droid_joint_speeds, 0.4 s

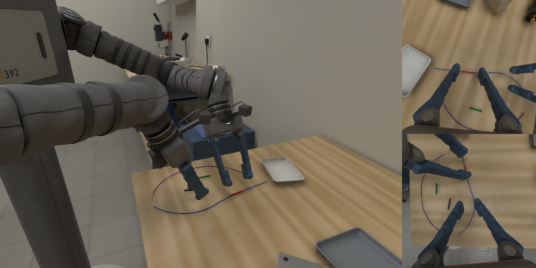R joints 81 36 -99 112 -140 71 -155, 532 -56 65, 33 27 -91, 62 -78 0, 28. L joints 58 26 -67 90 81 -79 28, 624 19 54, 32 -39 -87, -78 -63 0, 49. Camera 639 -516 418, -18 89 -41, 98 19 -2

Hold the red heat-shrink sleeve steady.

[0.00, 0.00, 0.00, 0.00, 0.00, 0.00, 0.00, 0.77, -0.08, -0.03, -0.01, -0.08, -0.09, 0.11, -0.09, 0.61]
